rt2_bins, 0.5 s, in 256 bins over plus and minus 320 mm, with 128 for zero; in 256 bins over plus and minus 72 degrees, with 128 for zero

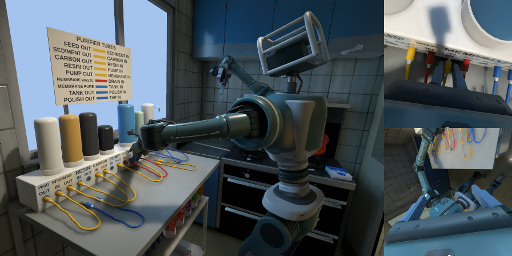R 451 -70 438, -32 65 -69, 35 -60 -72, 110. L 595 388 38, 46 20 -86, 41 -91 0, 21. Base. Camera -294 778 431, 74 -64 -22, -65 -76 4

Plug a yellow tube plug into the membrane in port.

0 128 128 128 128 128 128 0 126 128 130 128 129 128 205 128 128 128
